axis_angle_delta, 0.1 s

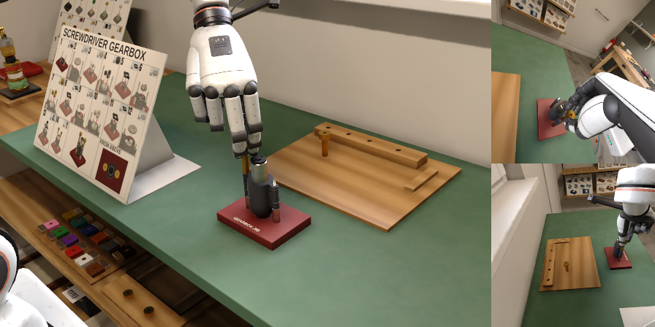R 528 -19 152, 0 -2 -100, -60 -80 1, 15, tips 22 48 176, 34 84 178, 9 85 178, -15 60 80, -31 60 72. Base. Camera -20 -633 566, 58 65 -49, 71 -70 -8

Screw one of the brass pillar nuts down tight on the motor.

position: 0.1 0.0 -0.2; rotation: 0.02 0.02 -1.00 23.6; gripper: 0.0; thumb: 0.1 1.1 -0.3; index: -0.1 -0.5 -0.1; middle: 0.0 -0.6 -0.3; ring: 0.0 0.0 0.0; little: 0.1 0.0 0.0
base: 0.0 0.0 0.0
